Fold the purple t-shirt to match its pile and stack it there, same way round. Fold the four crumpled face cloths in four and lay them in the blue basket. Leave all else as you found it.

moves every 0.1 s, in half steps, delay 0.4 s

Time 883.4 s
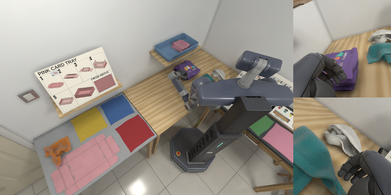C555 R691798502495596529556479580039t515520625i521574625m504574625r487575622l472577609e634736406 L601770503546588511454534418037t515479624i521427625m504428625r487427622l472425609e600767419

R501496499496500501500t500505499i500497500m500498500r500495500l501495500e504506504
R501496499494500503500t500503500m500497500r500497500e504506504
Rt500504500i500496500m500495500r500496500l500496500e504506504
R504496499499500501500i500496500m500495500
Rt500502500i500499500m500499500r500496500l500497500
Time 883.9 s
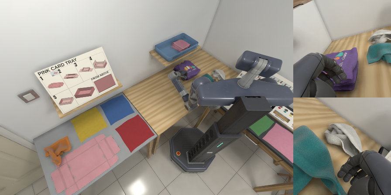C555 R691797502493596526556482581031t515525624i521571625m504571625r487569622l473571609e634737407 L601770503546588511454534418037t515479624i521427625m504428625r487427622l472425609e600767419

R501498499t501509498i500495499m500498499r500496500l500496500
Rt500504500i500496500m500495500r500496500l500496500
Rt500503500m500495500r500495500l500495500
Rt499501501i500497501r500495500l500495500
Rt499503500i500496500m500495500r500495500l500495500
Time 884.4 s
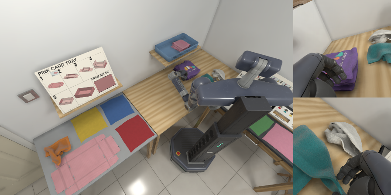C555 R691797501492597524556485581018t516532624i521565625m504566625r488563622l473565609e635738407 L601770503546588511454534418037t515479624i521427625m504428625r487427622l472425609e600767420

Rt500504500i500495500r500495500l500495500
Rt500504500i500494500m500495500r500495500l500495500
Rt500504500i500495500m500495500r500495500l500495500
Rt500504500i500495500m500495500r500495500l500495500
Rt500504500i500494500m500495500r500495500l500495500
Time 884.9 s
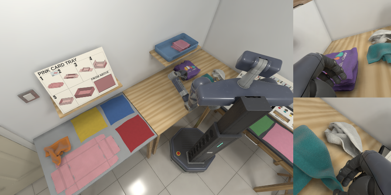C555 R691797501492597524556485581009t515535624i521560625m504559625r487557622l472558609e635738407 L601770503546588511454534418037t515479624i521427625m504428625r487427622l472425609e600767420

Rt500505500i500494500m500495500r500495500l500495500
Rt500506500i500492498m500495500
Rt500508499m500494499
Rt501511496i499492497m500497498
Rt502519493i499490496m500495497
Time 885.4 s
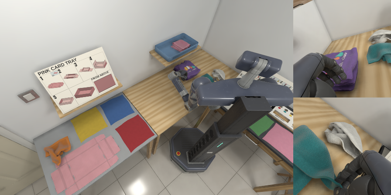C555 R691797501492597524556485581000t515538625i521554627m504552626r487549622l472550609e635738407 L601770503546588511454534418037t515479624i521427625m504428625r487427622l472425609e600767420

Rt503525491i498487495m501494497
hold
hold
hold
R501500499
